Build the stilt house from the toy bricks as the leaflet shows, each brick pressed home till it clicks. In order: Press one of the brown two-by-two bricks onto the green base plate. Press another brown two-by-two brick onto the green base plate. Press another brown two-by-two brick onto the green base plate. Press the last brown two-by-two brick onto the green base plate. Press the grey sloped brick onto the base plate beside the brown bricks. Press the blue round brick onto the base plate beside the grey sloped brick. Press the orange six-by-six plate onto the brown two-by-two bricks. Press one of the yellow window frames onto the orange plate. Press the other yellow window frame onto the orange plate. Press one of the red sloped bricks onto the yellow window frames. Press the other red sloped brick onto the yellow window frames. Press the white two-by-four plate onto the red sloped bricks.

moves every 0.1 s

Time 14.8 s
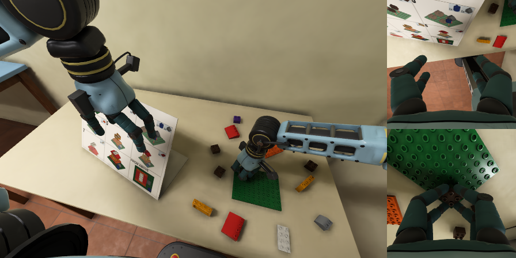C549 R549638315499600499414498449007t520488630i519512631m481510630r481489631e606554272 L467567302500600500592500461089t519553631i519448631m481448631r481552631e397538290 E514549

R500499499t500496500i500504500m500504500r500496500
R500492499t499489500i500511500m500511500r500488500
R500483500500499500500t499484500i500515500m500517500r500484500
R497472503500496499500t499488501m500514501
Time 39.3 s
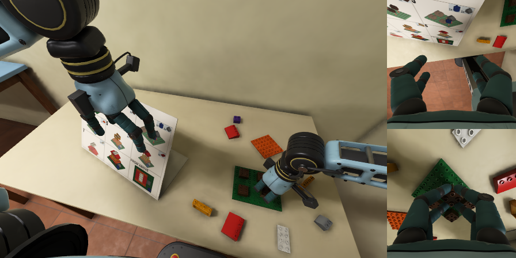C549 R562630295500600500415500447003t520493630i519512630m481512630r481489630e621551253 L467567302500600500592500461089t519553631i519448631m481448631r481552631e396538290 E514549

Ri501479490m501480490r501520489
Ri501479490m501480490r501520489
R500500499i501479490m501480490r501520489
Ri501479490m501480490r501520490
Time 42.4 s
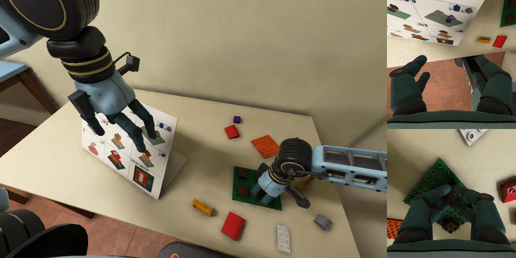C549 R561638295501600497418499442003t519492630i519512630m481512630r481489630e619554258 L467567302500600500592500461089t519553631i519448631m481448631r481552631e397538290 E514549

R500509499499500499500i503479490m503478489r503520490
R500509499i503479490m503478489r503520490
Rt500514493i500480490m500479490
R501508499
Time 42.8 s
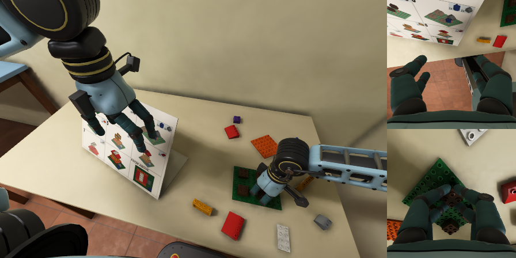C549 R561639296502600496418499442003t520492630i519511630m481512630r481489630e619555259 L467568302500600500592500461089t519553631i519448631m481448631r481552631e397538291 E514549

R501505499
R501502499
hold
hold
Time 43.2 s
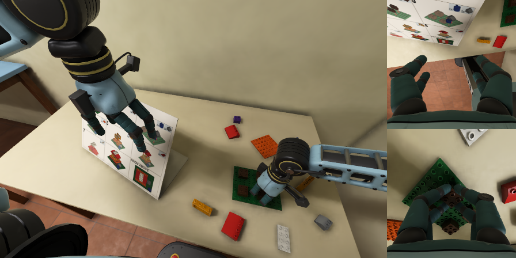C549 R561639295502600496419499442003t520492630i519511630m481512630r481489630e619554258 L467567302500600500592500461089t519553631i519448631m481448631r481552631e397538290 E514549

hold
R500501499t499510495i500484493m500484493r500515493
R500500499t500503499i500495498m500494498r500505498
Rt500499500i500501500m500501500r500499500
R500499499t500497500i500503500m500503500r500497500
R500492499t500495500i500505500m500505500r500495500
R502482498t499480500i500518500m500518500r500482500e503490495
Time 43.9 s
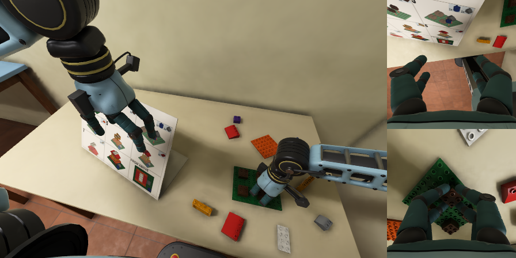C549 R561638295502600496418499442010t520489630i519515630m481516631r481486630e619554258 L467567302500600500592500461089t519553631i519448631m481448631r481552631e396538290 E514549

R508470496t499475500i500522500m500522500r500478500e507485487
R517464492t499483500i500513500m500513500r500486500
R533468485501500501500t499494500i500505500m500504500r500495500
R548476479
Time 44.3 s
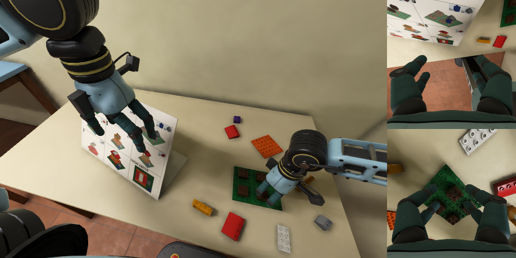C549 R566628293502600496418499442048t519468631i519532631m481532631r481468630e623550251 L467567302500600500592500461089t519553631i519448631m481448631r481552631e397538290 E514549

R559485474502501501500
R563492472
R564498472502501500500
R561502473
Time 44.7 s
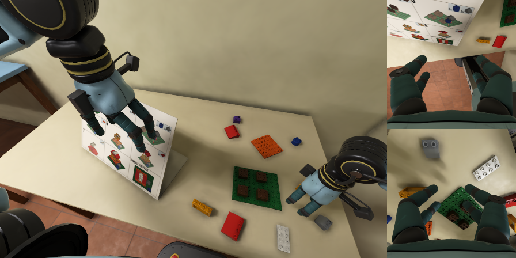C549 R584624286500600499418499443047t519468631i519532631m481531631r481469631e630553227 L467567302500600500592500461089t519553631i519448631m481448631r481552631e396538290 E514549

R552509477501501500500
R540514481
R525513488
hold
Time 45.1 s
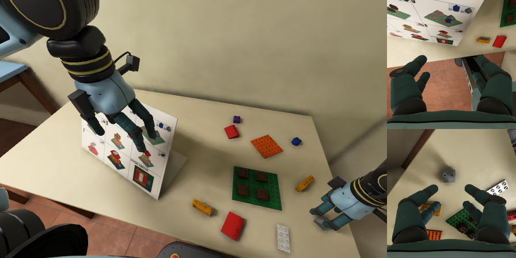C549 R599628280499600500418499443047t519468631i519532631m481531631r481469631e630558211 L467567302500600500592500461089t519553631i519448631m481448631r481552631e396538290 E514549

hold
hold
hold
R499508500
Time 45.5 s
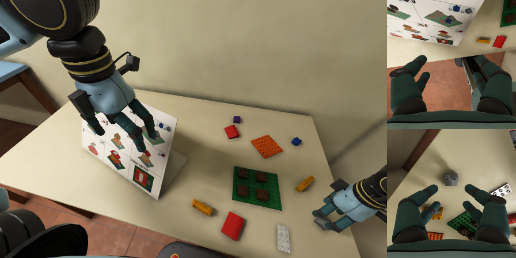C549 R600629279500600500417500444047t519468631i519532631m481531631r481469631e630558211 L467567302500600500592500461089t519553631i519448631m481448631r481552631e396538290 E514549

R499517501501499500500
R500525501
R500527501
R500523500
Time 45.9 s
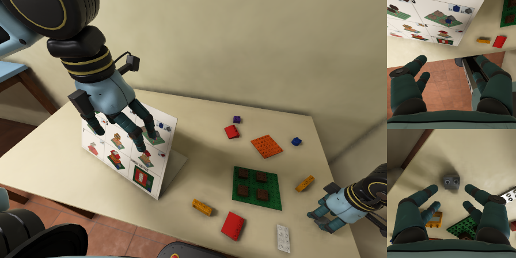C549 R600636280500600500418500443047t519468631i519532631m481531631r481469631e630558213 L467567302500600500592500461089t519553631i519448631m481448631r481552631e396538290 E514549

R499518499500500500500
hold
hold
hold
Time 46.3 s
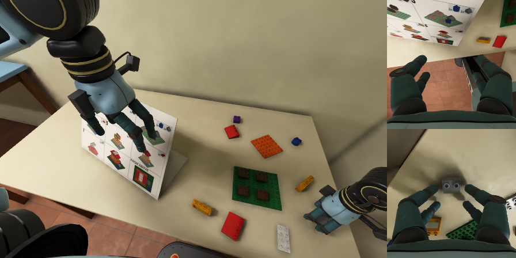C549 R600640280500600500418500443047t519468631i519532631m481531631r481469631e630559214 L467567302500600500592500461089t519553631i519448631m481448631r481552631e396538290 E514549

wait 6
Rt500511500i500488500m500488500r500511500
hold
Rt500508500i500492500m500493500r500507500
Rt500507499i500489498m500489497r500511498
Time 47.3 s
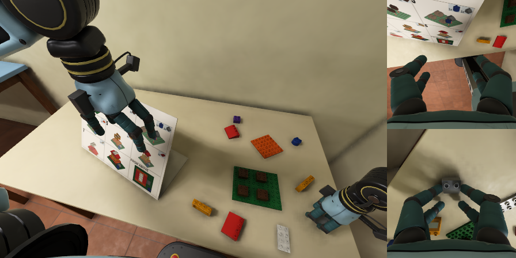C549 R600640280500600500418500443029t519477631i519523631m481521631r481478631e630559214 L467567302500600500592500461089t519553631i519448631m481448631r481552631e396538290 E514549

Rt500516494i500476490m500476490r500524491
Rt500524489i500464481m500465481r500535482
Rt500521490i500467483m500475486r500525486
Rt500520492i500469486m500487493r500513493
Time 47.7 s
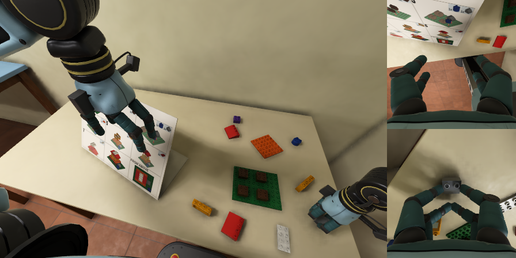C549 R600640280500600500418500443025t519480630i519521631m481505625r481494625e630559214 L467567302500600500592500461089t519553631i519448631m481448631r481552631e396538290 E514549

Rt500516495i500473489m500491496r500509496
Rt500515495i500475490m500493497r500507497
Rt500514496i500477491m500494498r500506498
Rt500513497i500479493m500496499r500504499
